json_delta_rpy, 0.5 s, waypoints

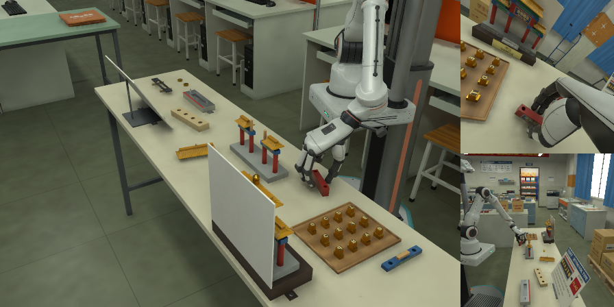R 343 466 28, 3 0 -100, 100 0 3, 35, tips 21 38 176, 34 94 178, 9 95 178, -14 57 94, -31 56 84. Base. Camera 788 1483 781, -14 -84 -52, -98 18 -2

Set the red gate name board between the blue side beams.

{"arm": {"position": {"x": -0.1, "y": -0.1, "z": 0.1}, "rotation": {"roll": 0.0, "pitch": -0.1, "yaw": 0.1}, "grip": 0.20, "thumb": {"thumb_x": 0.0, "thumb_y": 3.0, "thumb_z": 0.0}, "index": {"index_x": 0.0, "index_y": -5.0, "index_z": 0.0}, "middle": {"middle_x": 0.0, "middle_y": -5.3, "middle_z": 0.0}, "ring": {"ring_x": 0.0, "ring_y": 0.0, "ring_z": -0.8}, "little": {"little_x": 0.2, "little_y": 0.0, "little_z": 0.1}}, "base": {"forward": 0.1, "left": -0.2, "turn_left": 0.0}}
